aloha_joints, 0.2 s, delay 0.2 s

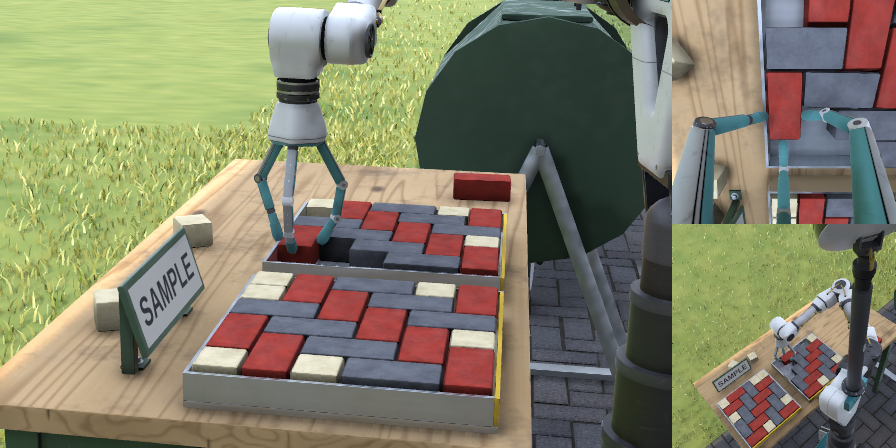R joints 98 46 -111 121 84 -75 -64, 505 -167 50, 0 -2 -100, -76 65 -1, 54, tips 0 -34 198, 31 19 199, -26 14 199. Torso joints 341. Base. Camera 502 1377 518, -3 -96 -28, -100 3 2
[1.716, 0.811, -1.943, 2.120, 1.462, -1.304, -1.117, 0.31, 0.000, -0.034, 0.198, 0.031, 0.019, 0.199, -0.026, 0.014, 0.199, 0.341, 0.000, 0.000, 0.000]

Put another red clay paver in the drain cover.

[1.715, 0.806, -1.940, 2.115, 1.469, -1.305, -1.119, 0.41, 0.000, -0.045, 0.200, 0.037, 0.021, 0.199, -0.035, 0.020, 0.199, 0.341, 0.000, 0.000, 0.000]
